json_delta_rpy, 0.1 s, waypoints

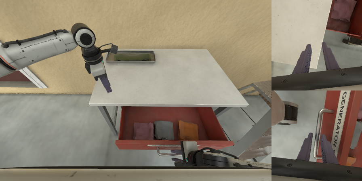R 213 -198 701, 20 14 -97, 98 -2 20, 23. L 489 142 917, 0 -10 -99, -94 -34 4, 31. Base. Head 0 52. Camera 145 0 1328, 62 0 -79, 0 -100 0

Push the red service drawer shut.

{"right": {"position": {"x": 0.4, "y": 0.7, "z": -5.2}, "rotation": {"roll": -1.8, "pitch": -0.3, "yaw": -0.4}}, "left": {"position": {"x": -0.1, "y": 0.0, "z": 0.0}}, "base": {"forward": 0.1, "left": 0.0, "turn_left": 0.0}, "head": {"pan": 0.0, "tilt": 0.1}}
